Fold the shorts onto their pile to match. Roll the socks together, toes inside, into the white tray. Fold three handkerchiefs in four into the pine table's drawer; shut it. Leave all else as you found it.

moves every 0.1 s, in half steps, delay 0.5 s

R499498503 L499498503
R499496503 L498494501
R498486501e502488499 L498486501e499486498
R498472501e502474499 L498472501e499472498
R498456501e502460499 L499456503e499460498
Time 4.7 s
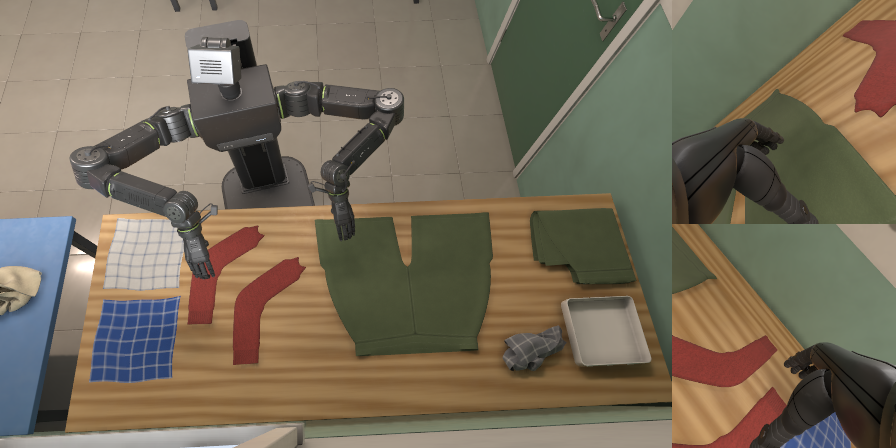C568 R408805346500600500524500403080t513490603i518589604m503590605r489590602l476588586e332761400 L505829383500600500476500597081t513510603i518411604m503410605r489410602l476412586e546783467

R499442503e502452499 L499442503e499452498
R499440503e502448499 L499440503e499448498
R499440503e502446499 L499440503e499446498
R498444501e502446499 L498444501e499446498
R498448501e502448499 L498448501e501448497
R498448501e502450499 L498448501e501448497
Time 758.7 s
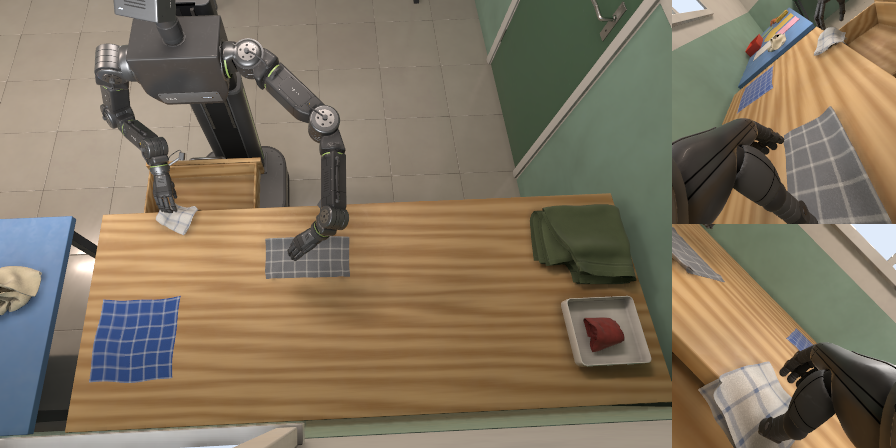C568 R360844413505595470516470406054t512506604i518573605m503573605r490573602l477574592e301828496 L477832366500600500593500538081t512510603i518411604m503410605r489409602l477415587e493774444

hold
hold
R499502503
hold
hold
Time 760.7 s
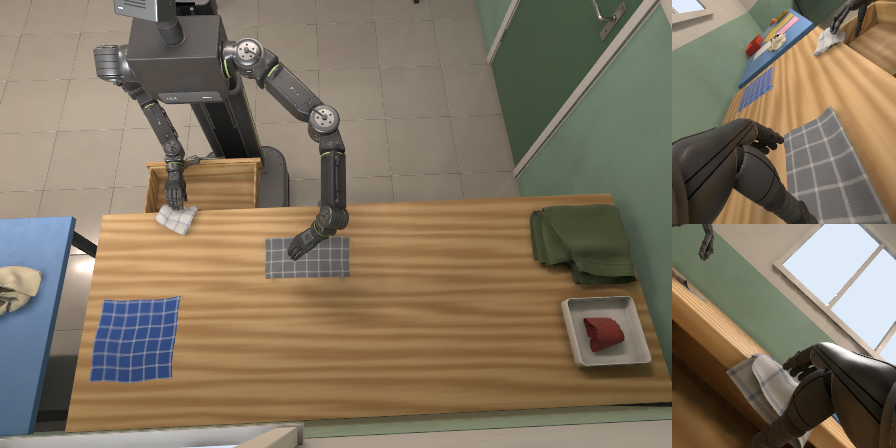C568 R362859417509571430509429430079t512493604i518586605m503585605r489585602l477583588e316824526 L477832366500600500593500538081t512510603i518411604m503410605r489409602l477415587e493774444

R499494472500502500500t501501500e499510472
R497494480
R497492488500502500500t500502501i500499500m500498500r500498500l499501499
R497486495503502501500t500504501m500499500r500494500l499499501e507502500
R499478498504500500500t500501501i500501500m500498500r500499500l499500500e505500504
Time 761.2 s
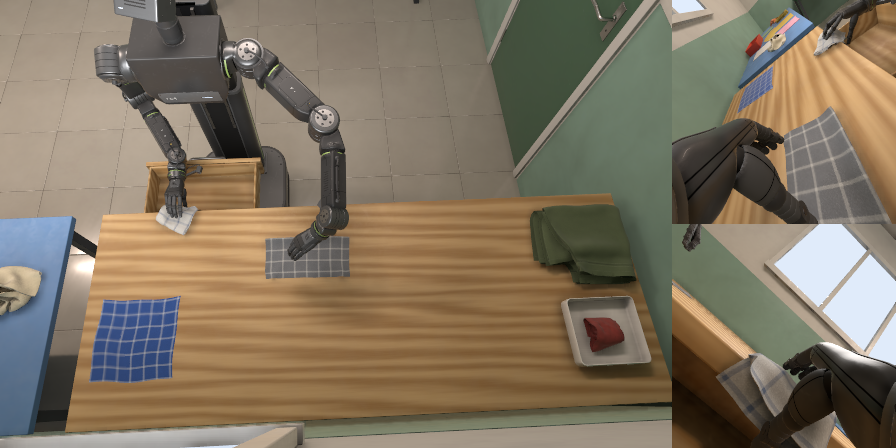C568 R362859410507566426506425434080t512491604i518585605m503587605r489587602l477583588e316828518 L477832366500600500593500538081t512510603i518411604m503410605r489409602l477415587e493774444

R500472500504500500500r500496500l500499500e499500503
R498472501504500500500t500505501i500501499m500498500e494498501
R499478503504500500500t500502500i500499499m500496500e494498499
R499484503504500500500t500503500m500495500r500497500l500499501e497498502
R498488504504500500500t500502499i500501499m500495500r500497500
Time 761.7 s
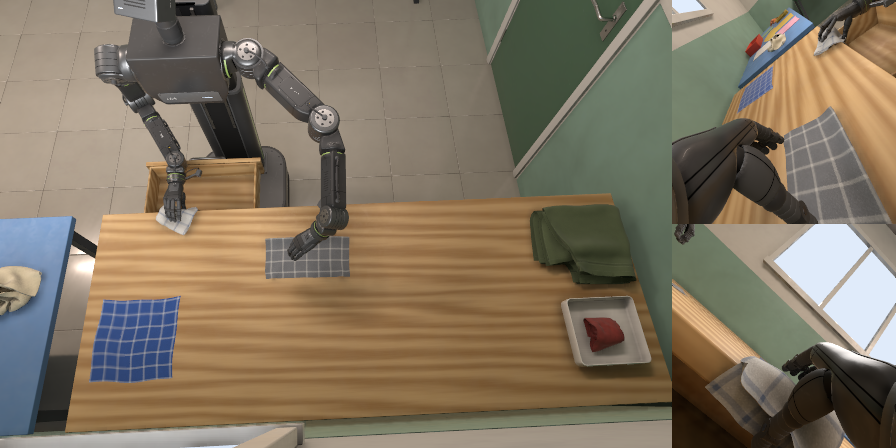C568 R362857406505568427505426433077t513494604i517582606m503586605r489584602l477582589e317829515 L477832366500600500593500538081t512510603i518411604m503410605r489409602l477415587e493774444

R499488506503500501500t500503499i500500498m500495500r500496500l500497502
R497490507503500501500t500503499i500497498m500496500r500497500
R499492506503500501500t500502500i500503499m500499500
R499492506t500510501i500501500m500496500r500496500l500497501
Rt500504500i500498499m500497500r500497500
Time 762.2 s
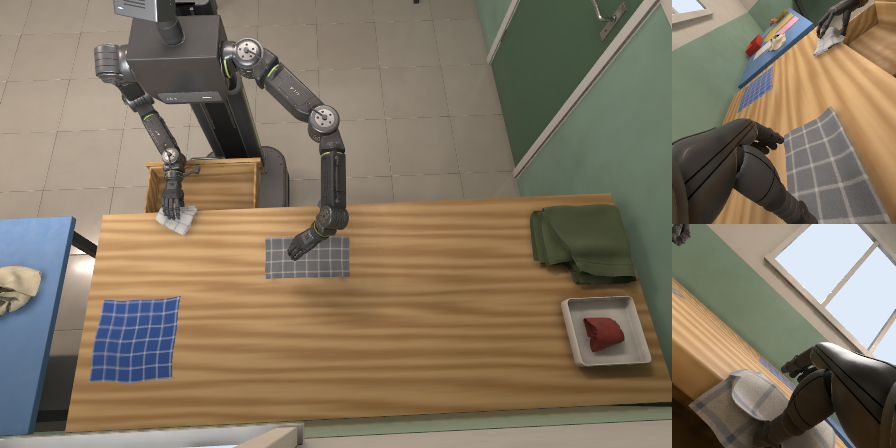C568 R362853406506570429505429430070t513497605i517580607m503581605r489581602l477581589e316829515 L477832366500600500593500538081t512510603i518411604m503410605r489409602l477415587e493774444

R498496504i500498499r500498500
Ri500498499
Rt500502500m500499500r500498500l500499500
Rt500499500i500496500m500499500r500500499l500500501
Rm501500500r500501500
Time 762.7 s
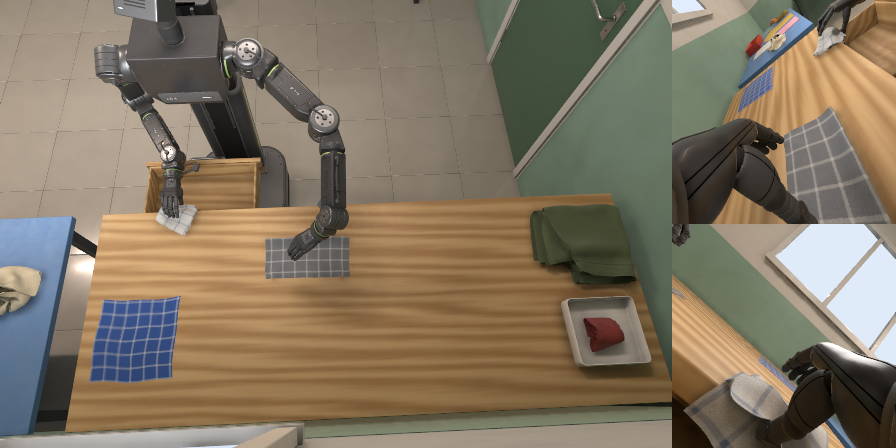C568 R362851407505572430505430429058t513506605i517579606m503575605r489575602l477577591e315828516 L477832366500600500593500538081t512510603i518411604m503410605r489409602l477415587e493774444

Rm500501500r500501500
R499500506t500497500i500502500m500503500r500503500l500502499
R498500513r500502500
R498500520497500499500t500496500i500504500m500504500r500504500l500505498
R499500524
R498500527496500500500t500496500i500504500m500504500r500504500l499506498
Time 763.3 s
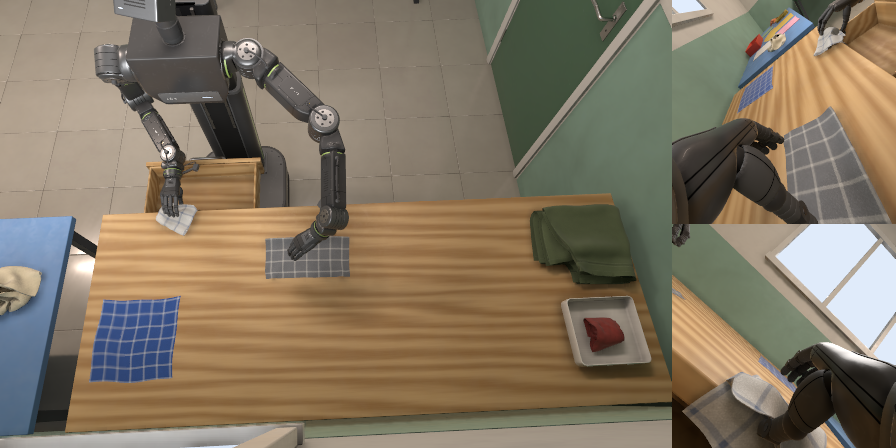C568 R362851407505572430506430429057t513505604i517574605m504574605r489575602l477575592e315828516 L477832366500600500593500538081t512510603i518411604m503410605r489409602l477415587e493774444

R498502527496500500500t500497500
R497506525494500499500t500496500i500504500m500504500r500504500l499505498
R496512521494500499500t500496500i500503500m500503500r500503500l500504498
R498522520492500498500t500496500i500504500m500504500r500504500l500503498
R499532517490500499500t500496500i500504500m500504500r500504500l500503498
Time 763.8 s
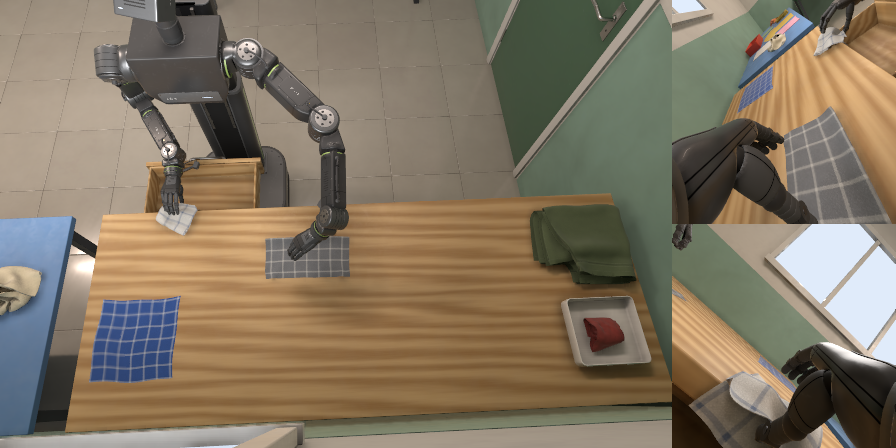C568 R362851410505571430505429429065t513501604i517578605m503578605r489579602l477577591e315827519 L477832366500600500593500538081t512510603i518411604m503410605r489409602l477415587e493774444

R498538513490500499500t500496500i500504500m500504500r500504500l500504498
R498538508491500501500m500504500r500504500
R497534499493500500500t500497499i500502499m500503500r500503500l499505497
R498530489493500500500
R499524479494500499500i500502499m500502500r500502500
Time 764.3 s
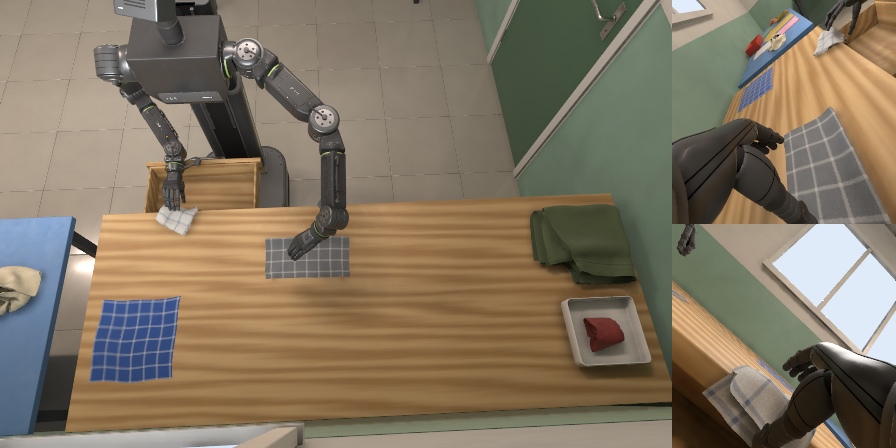C568 R362854415506568427505426433077t513495604i517584605m503584605r489584602l477582589e313826522 L477832366500600500593500538081t512510603i518411604m503410605r489409602l477415587e493774444

R499516472
R500508469497500499500
R501502467
R501498467i500504499e513512480
R499498468i500505498e516510483
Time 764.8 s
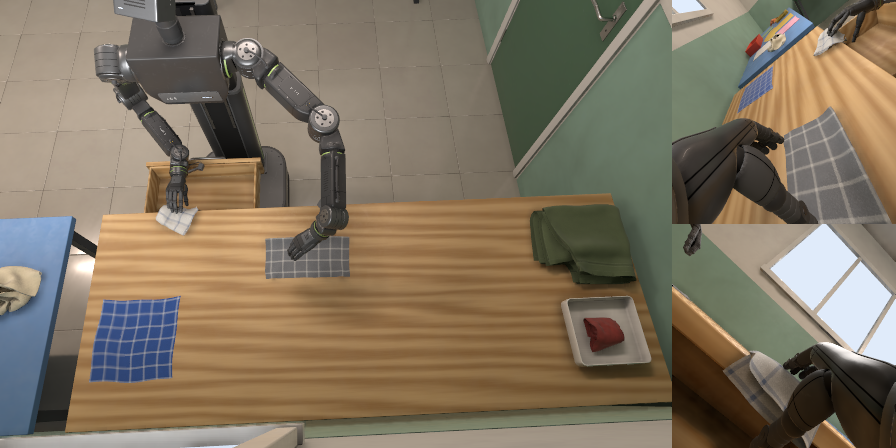C568 R362861414506563422505422438080t513490603i517586605m503588605r489589602l477586587e310827517 L477832366500600500593500538081t512510603i518411604m503410605r489409602l477415587e493774444

R499494475
R499494484i500502499
R499490494
R497484499
R498478504
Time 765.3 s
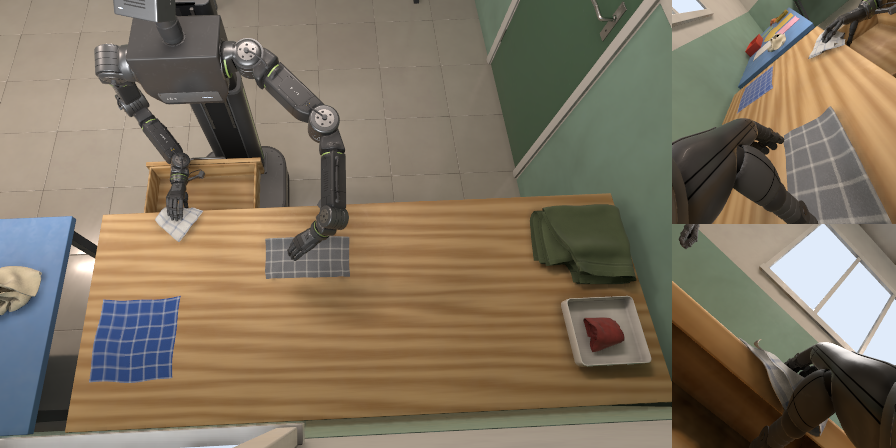C568 R362863407506561421505421439080t513490603i517587605m503590605r489590602l477585587e311829511 L477832366500600500593500538081t512510603i518411604m503410605r489409602l477415587e493774444

R499474506
R499474506t500501500i500502499m500499500r500498500l500501499
R497474507
R498476508502500499500t500505502i500501500m500499500r500495500l500499501
R498476508t500502501i500501500m500497500r500498500l500501500
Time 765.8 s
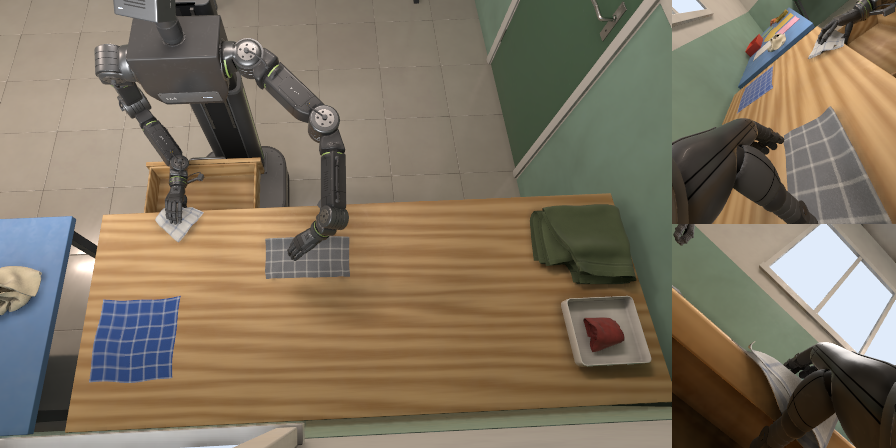C568 R362861404506561421505421439080t513490603i517586605m503590605r489590602l477586587e313830509 L477832366500600500593500538081t512510603i518411604m503410605r489409602l477415587e493774444

R498478508503500501500t500504501i501498500m500495500r500496500l500499500
R498480508503500501500
R498484508506500501500t500505500i500497500m500495500r500495500l500498501
R498486508507500500500t500503501i500501500m500499500r500495500l499498501
R499490506t500508501i500497500m500498500r500495500
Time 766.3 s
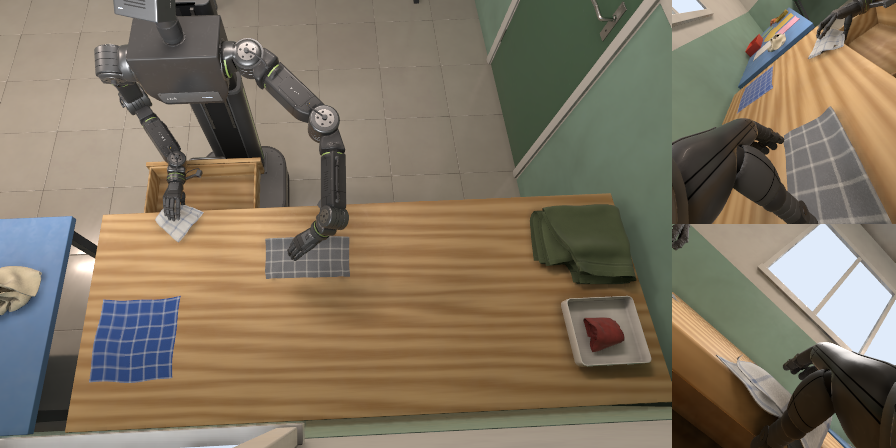C568 R362855406506562422504422438080t513492604i517585606m503589605r489587602l477584588e314829513 L477832366500600500593500538081t512510603i518411604m503410605r489409602l477415587e493774444

R499492506506500499500t500503500i500496500m500496500r500498500
R498492504507500500500i500497500m500495500r500497500l500499501e503498505
R498494504t500500499i500497500m500495500e502498503
R498494504506500501500t500502500i500497500m500495500r500496500l500497501e497500499
R499496503504500500500t500503500m500496500r500497500l500498501e492500495
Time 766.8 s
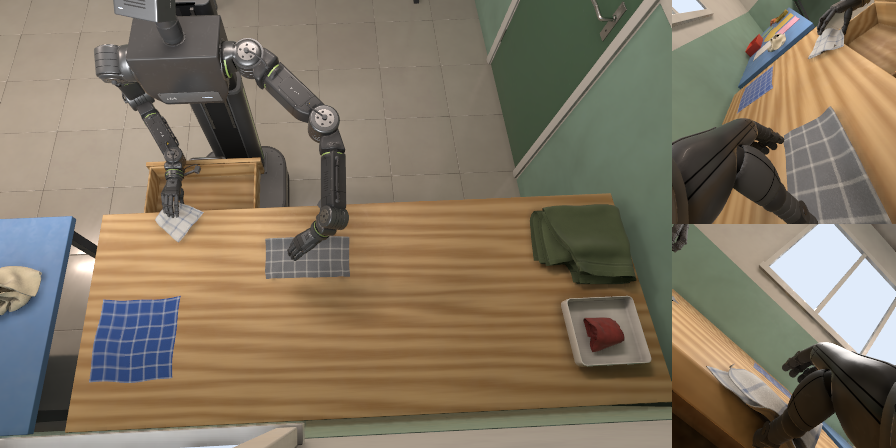C568 R362852407506565424505424435073t513497605i518583606m503583605r489581602l477580590e316828517 L477832366500600500593500538081t512510603i518411604m503410605r489409602l477415587e493774444

Rt500503500i500497500e490502495
Rt500501500i500501500m500499500r500496500l500497501
Rt500507500i500498500m500498500r500496500l500496501
Rt500499500i500502500m500499500r500499500l500499500
Rt500505500i500498500m500498500r500498500l500498500
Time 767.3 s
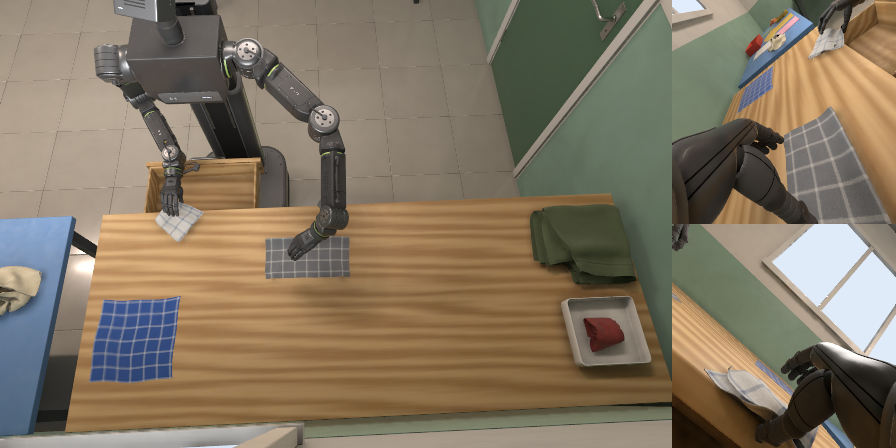C568 R362851408505568427505427432062t513502605i518577606m503576605r489576602l477577591e317828518 L477832366500600500593500538081t512510603i518411604m503410605r489409602l477415587e493774444

Rt500498500i500500499m500501500r500502500l500502500
Rt500502500i500500499m500499500r500499500l500499500
Rt500498500i500499500m500501500r500503500l500502500
R497500502i500499500r500502500
Rl500501500
Rl500501500
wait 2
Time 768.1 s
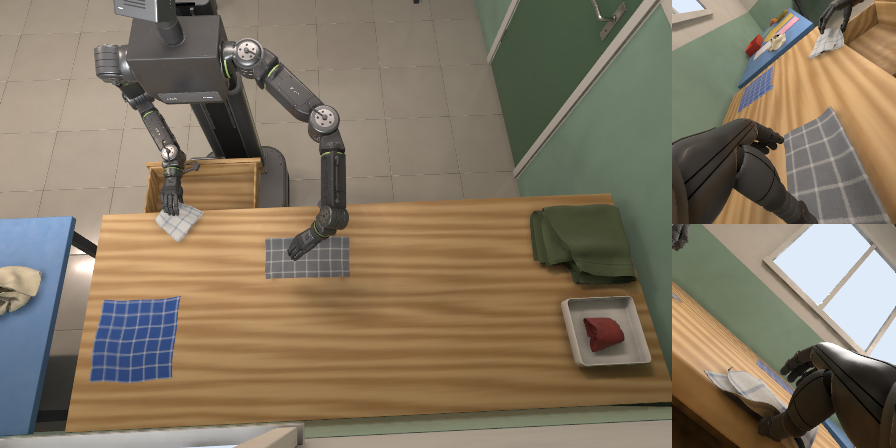C568 R362851408506569428505428431055t513506605i518576605m504573605r489573602l477574592e316828517 L477832366500600500593500538081t512510603i518411604m503410605r489409602l477415587e493774444

L498508501
L498520501
L500532500
L501538497
L501546497
L499550498499500498500
L502550499
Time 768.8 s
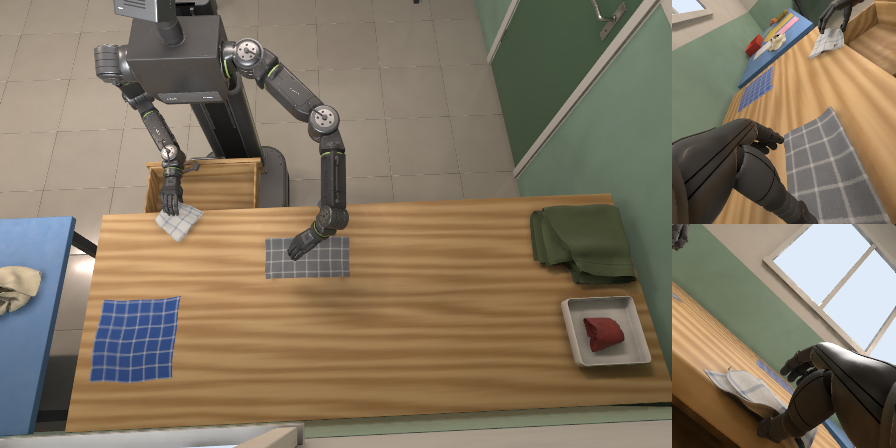C568 R362851408506569428505428431056t513505605i518574605m503574605r489575602l477576592e316828518 L477832366500600500593500538081t512510603i518411604m503410605r489409602l477415587e493774444

L500550500
L501546497
L499544498
L499536498
L500528500
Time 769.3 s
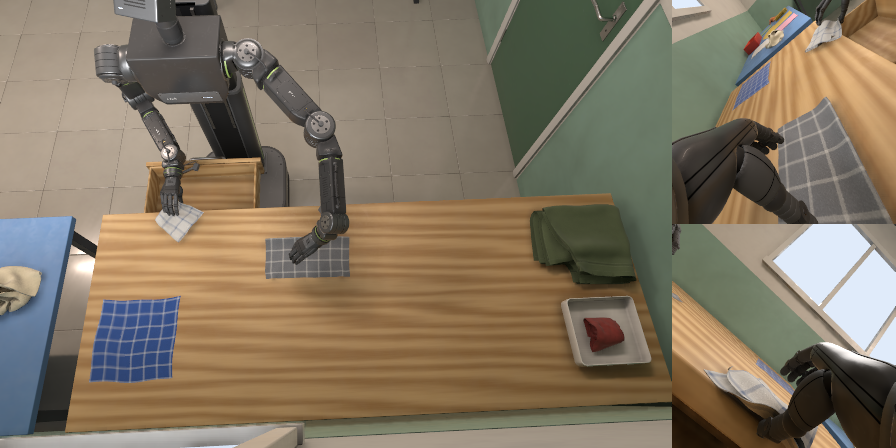C568 R362851408506569428505428431056t513505605i518574605m503574605r489575602l477576592e316828518 L477841365499600500593501538081t512510603i518411604m503410605r489409602l477415587e489778442

L498516501
L498506501
hold
hold
hold
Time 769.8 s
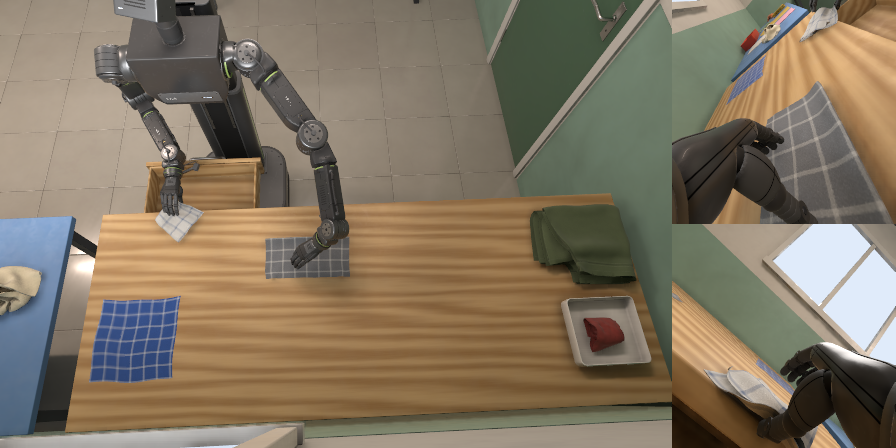C568 R362851408506569428505428431056t513505605i518574605m503574605r489575602l477576592e316828518 L478851364500600500593500538081t512510603i518411604m503410605r489409602l477415587e483783438

hold
hold
hold
L497496502
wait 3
R498500501503500501500i500498500m500498500r500498500l500499500
R498500501507500500500m500499500r500494500l500495500
R497502499510500501500t500507500i500495500m500498500r500494500l500495500
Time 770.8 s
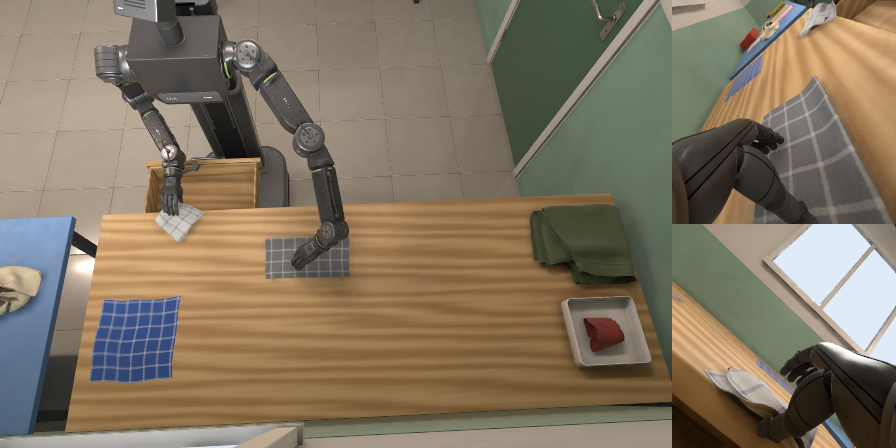C568 R362851408506569428505428431056t513505605i518574605m504574605r489575602l477576592e316828518 L478853364500600500593500538081t512510603i518411604m503410605r489409602l477415587e481785437

R499502498513500502500t500502499i500495500m500496500r500497500l500498499
R500502500514500501500t500502499m500495500r500498500
R500502500517500501500t500503500i500496500m500495500r500497500
R500502500517500501500t500505500i500497500m500496500l500499499
R500502500517500501500t500506500i500497500m500499500r500494500l500495500
R500504500517500501500t500501500m500498500r500498500l500498500
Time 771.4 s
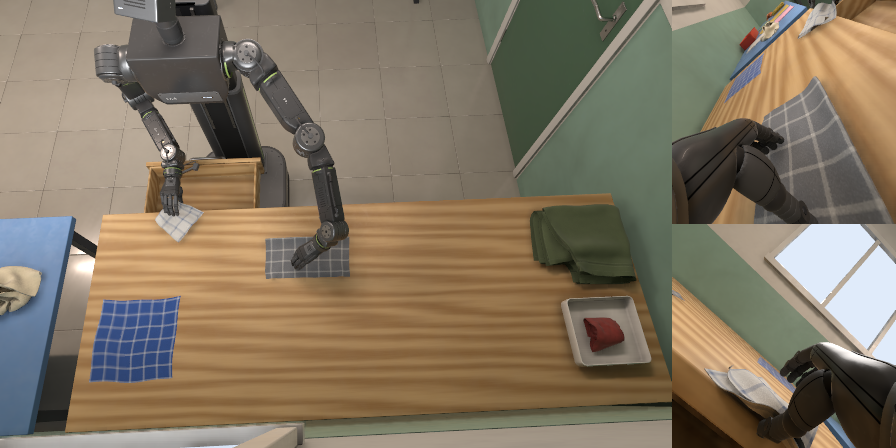C568 R362851408505571430505430429054t513506605i518572605m504573605r489570602l477569593e316828517 L478853364500600500593500538081t512510603i518411604m503410605r489409602l477415587e481785437

R500504500517500501500t500504500i500495500m500495500r500496500l500495500
R500502500514500501500t499504500r500497500
R498502501514500501500i500495500m500495500r500495500l500495500
R498502501512500500500t500504500i500497500m500496500
Rt500501500i500499500m500499500r500496500l500496500
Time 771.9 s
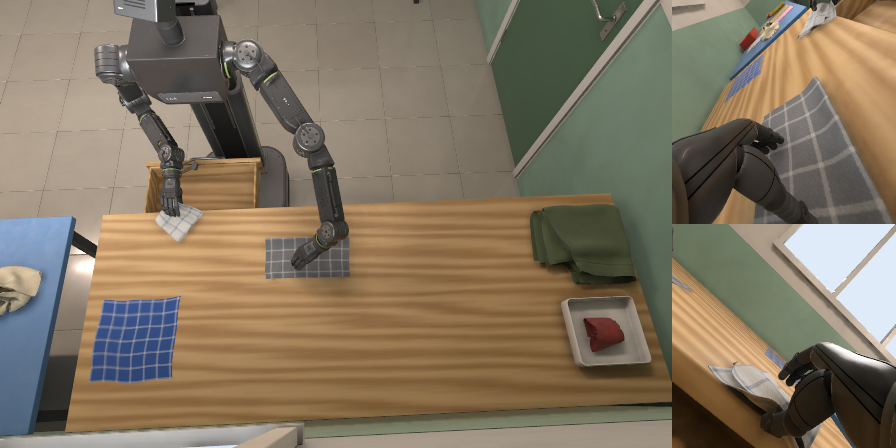C568 R362852407504579439506439421041t513512605i518566605m504567605r489566602l477568592e313829513 L478853364500600500593500538081t512510603i518411604m503410605r489409602l477415587e481785437

R499500503504498500500t501507499i500497500m500498500r500495500l500495500
R498500501t500501500i501500500m500499500r500499500l500499500
Rt500507499i500497499m500497499r500496500l500496500
Rt501512497i500493498m500495498r500497500l500496500
Rt501513497m500495499r500496500
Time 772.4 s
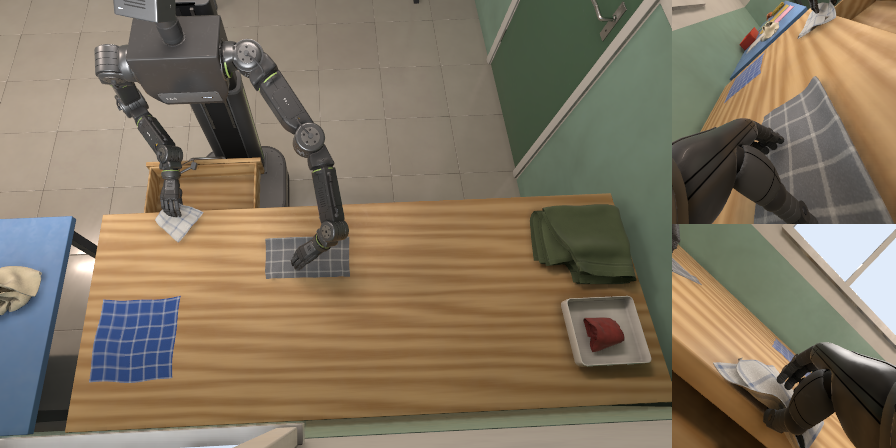C568 R362853408504585448506448415031t512517604i517560605m504561605r489560602l477562592e311830509 L478853364500600500593500538081t512510603i518411604m503410605r489409602l477415587e481785437

Rt501507499i500496500l500497500
Rt500500501r500497500l500498500
Rt499496501r500497500l500497500
Rt499496501r500497500l500497500
Rm500499501r500497500l500497500
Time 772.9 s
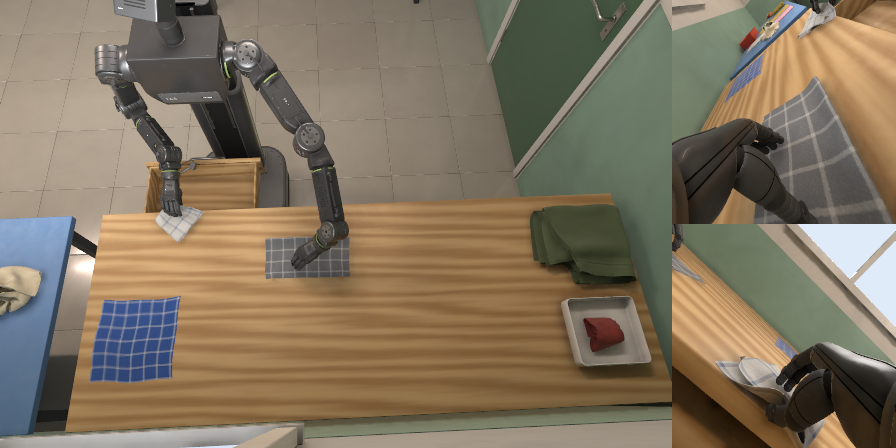C568 R362853408504586450507450414020t513524604i518556604m504557605r489555602l477557592e310830508 L478853364500600500593500538081t512510603i518411604m503410605r489409602l477415587e481785437

Rt500497501i500501501
hold
Rt500498501m500501500r500501500l500501500
R500500500i500501500r500503500l500503500
R499500498t500497501i500502500m500503500r500507500l500507500
R499500498497500499500t500499500i500501500m500501500r500505500l500505500
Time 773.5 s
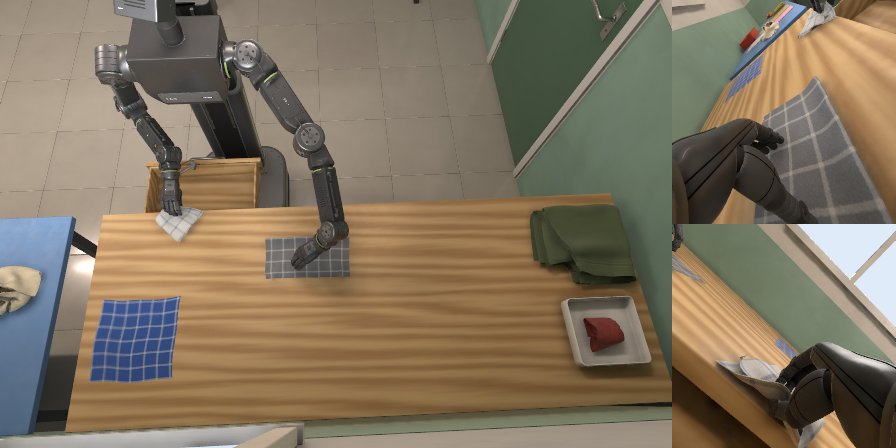C568 R362853408504586450507450414013t513527603i518552604m504554605r489549602l477551592e310830508 L478853364500600500593500538081t512510603i518411604m503410605r489409602l477415587e481785437

R498500497l500504500
R498502497496500500500t500501500r500500499l501500500
Rt500504500i500499500r500496500l500496500
R499502498t500510498i500496499m500498499r500495500l500495500
R499500498497500499500t501516495i500492498m500496499
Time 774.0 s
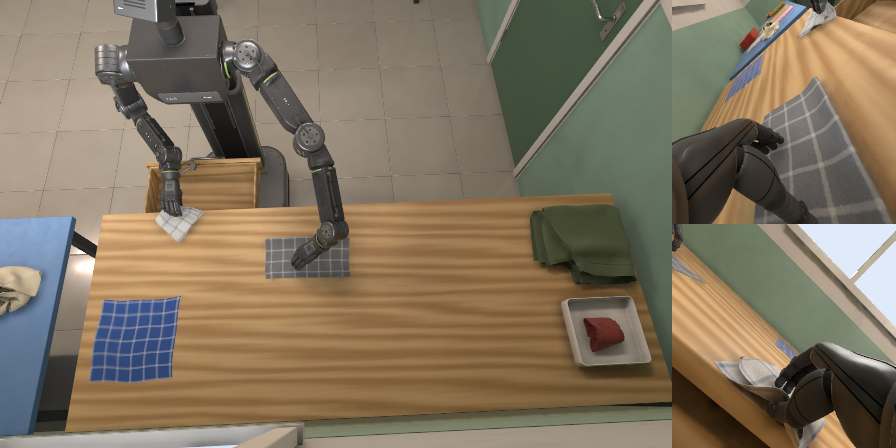C568 R362853407504586450507449414019t513524605i518555605m504555605r489554602l477556592e310830508 L478853364500600500593500538081t512510603i518411604m503410605r489409602l477415587e481785437

R499500498t501517494i499491497m500495498r500497500l500497500
R499500498m500496499
Rt501506498r500498500l500498500
Rt500503499i500496499
Rt500501500i500497500m500499500
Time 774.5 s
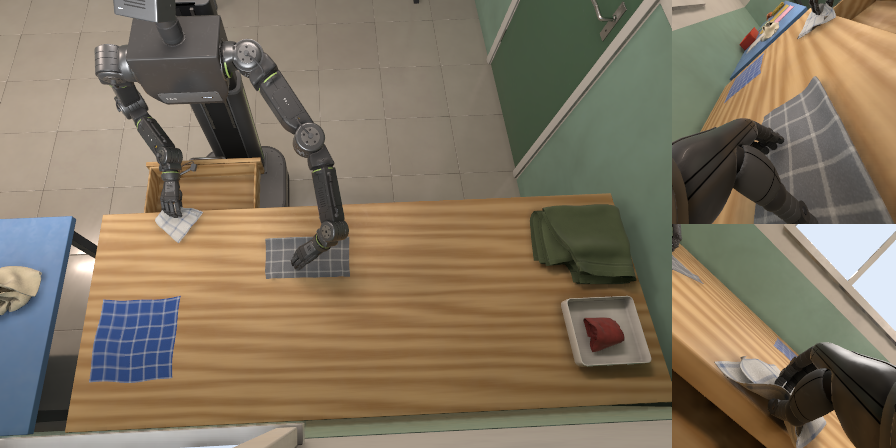C568 R362854406504585448507448415011t513529604i518552605m504554605r489551602l477553592e311830508 L478853364500600500593500538081t512510603i518411604m503410605r489409602l477415587e481785437

Rt500499501i500498500r500499500l500499500
Rt500497501i500499500r500499500
Rt500496502m500500501r500498500l500498500
Rt500496501i501500500
Ri500501501
Rt500498501
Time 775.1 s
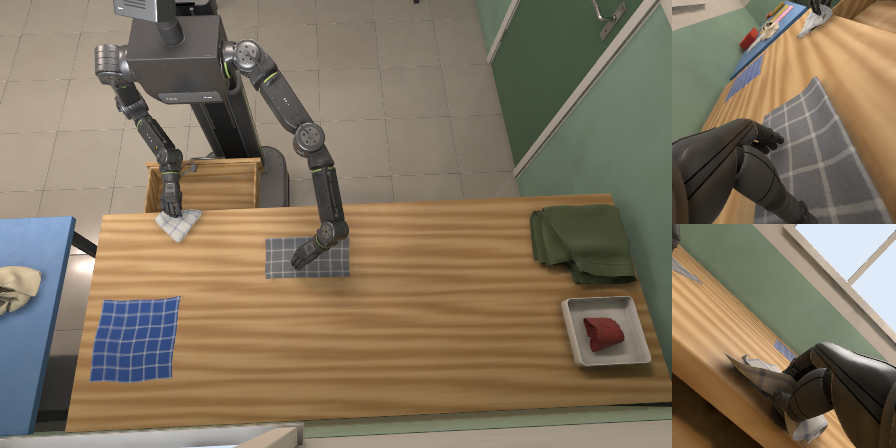C568 R362854406504585447507447415000t513537601i517549604m504551604r489548602l477550592e311830508 L478853364500600500593500538081t512510603i518411604m503410605r489409602l477415587e481785437

Rt500498501
hold
Rr500499500l500499500
Ri500499500m500499500
Rt500506499i500497499m500498500
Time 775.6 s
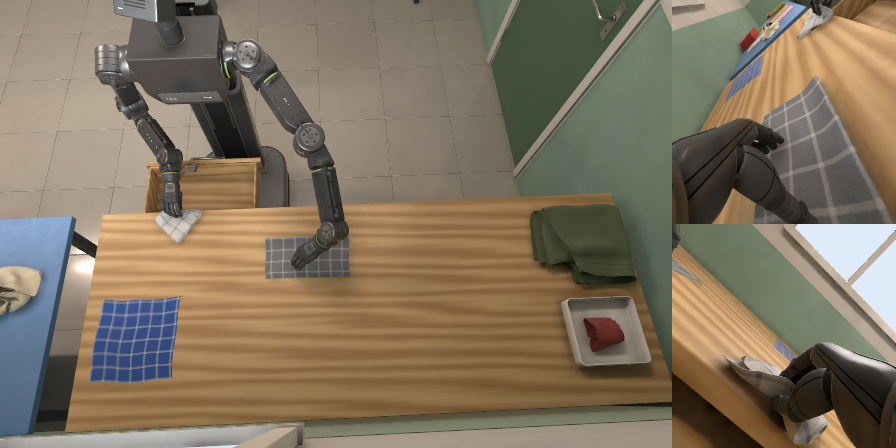C568 R362854406504585447507447415005t513533603i518549605m504551605r489546602l477548592e311830508 L478853364500600500593500538081t512510603i518411604m503410605r489409602l477415587e481785437

Rt501512496i500494498m500496499
Rt501517493i500491496m500495498r500499500l500499500
Ri500492497m500495498r500498500
hold
hold
hold
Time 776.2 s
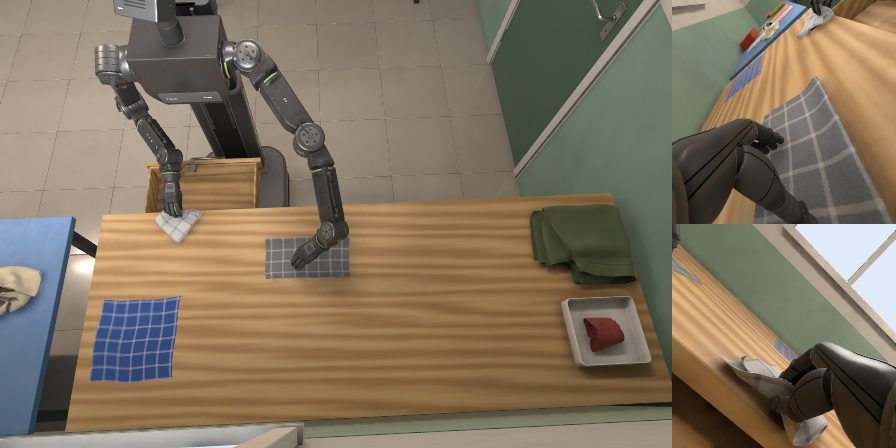C568 R362854406504585447507447415001t513535603i517548605m504549605r489545602l476547592e311830508 L478853364500600500593500538081t512510603i518411604m503410605r489409602l477415587e481785437

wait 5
R498498501
R498492501502502499500
R497484499504504500500
R498476497507508500500
R498470497510508501500
R499468494510508501500
R499466494512508500500
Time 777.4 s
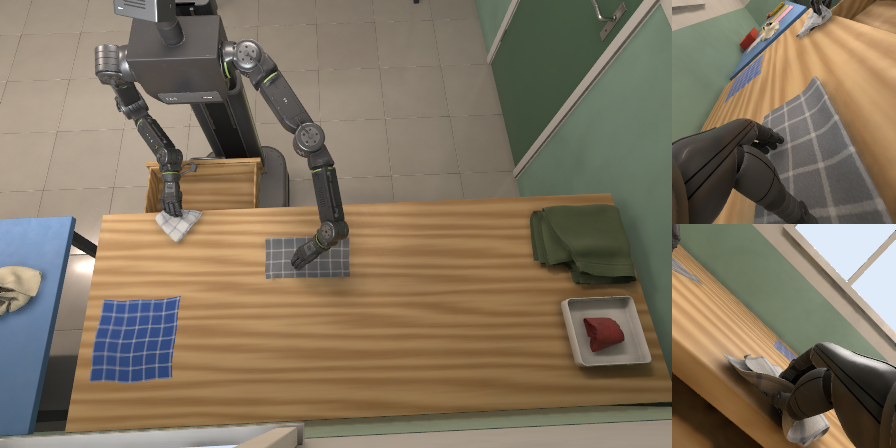C568 R362854406504585447507447415000t514536603i518548605m503548605r489544602l476546592e311830508 L478853364500600500593500538081t512510603i518411604m503410605r489409602l477415587e481785437

R498468492512508500500
R498470492514508501500
R496470490519508500500
R497468488521510499500
R497468483522510498500t501512495
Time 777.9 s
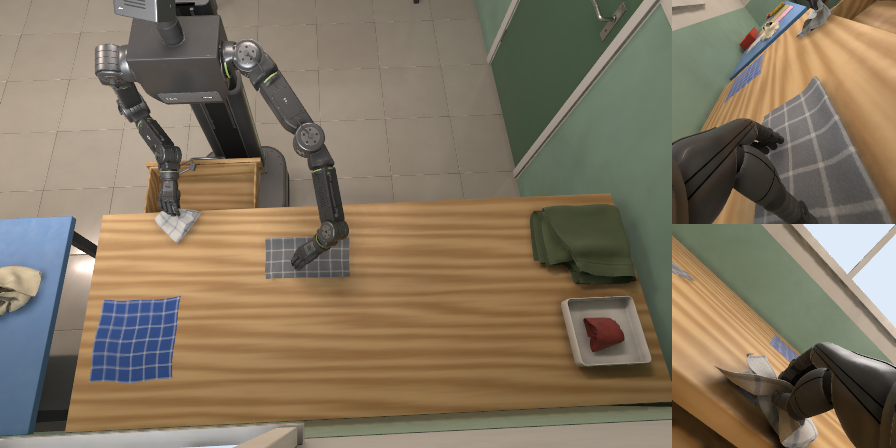C568 R362849405501588452503452412000t514536603i518548605m503548605r489543602l476546592e313831505 L478853364500600500593500538081t512510603i518411604m503410605r489409602l477415587e481785437

R496468482521510499500l500499500
R496470482521508499500
R497472483518508498500e550506455
R498476485516506499500e572504476
R498480489512504500500e592502497
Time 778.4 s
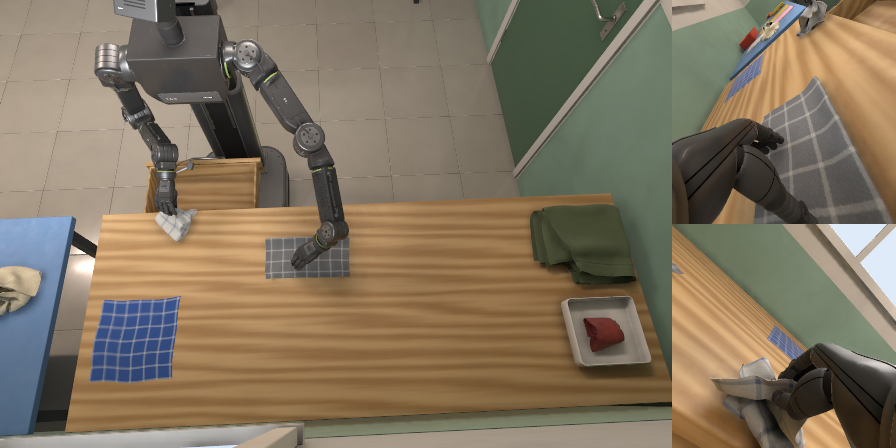C568 R361842402499594465496465406000t513537602i518548605m503546604r489543602l476546592e319834497 L478853364500600500593500538081t512510603i518411604m503410605r489409602l477415587e481785437

R499488494507502500500e574500506
hold
hold
R497500502
hold
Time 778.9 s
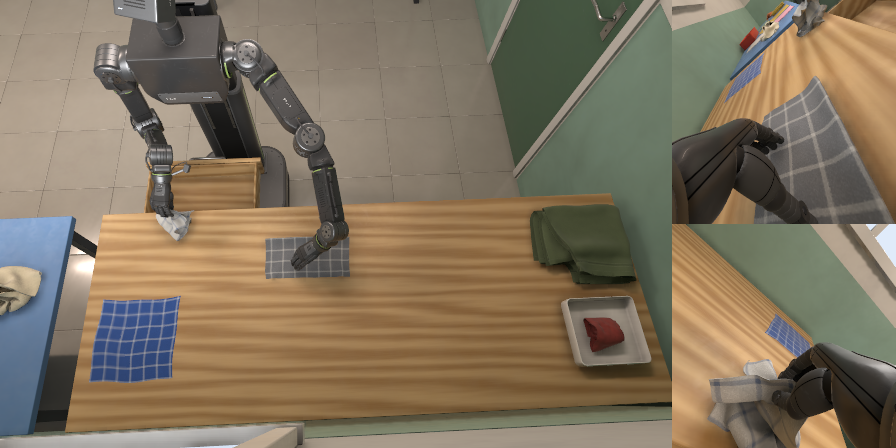C568 R361837399498597477491477403000t513537603i518548605m503546604r489543602l476545592e327835489 L478853364500600500593500538081t512510603i518411604m503410605r489409602l477415587e481785437

hold
hold
hold
hold
hold
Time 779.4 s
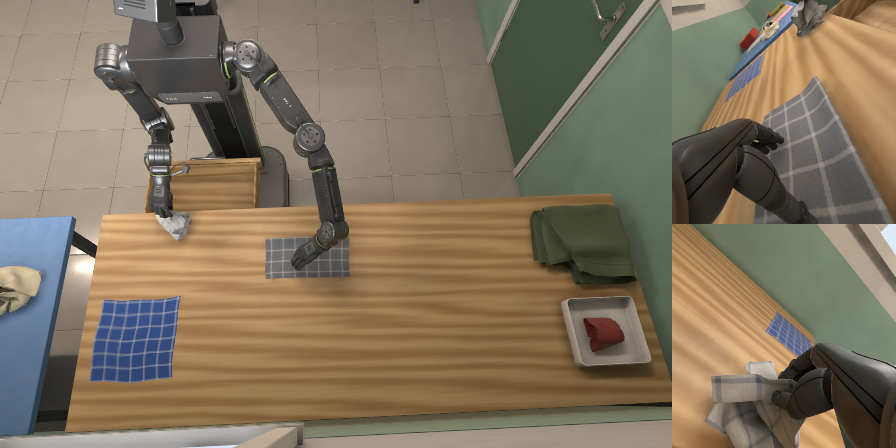C568 R361836399498598479490479403000t513537603i518548605m503546604r489543602l476545592e336835490 L478853364500600500593500538081t512510603i518411604m503410605r489409602l477415587e481785437

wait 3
R498498501497494499500
R498496501494486499500
R496494500492476498500
R496494500489470497500
R496494500489466497500e422496496
R496494500487464498500e401492488
R494492499486462497500
R494490499486460497500
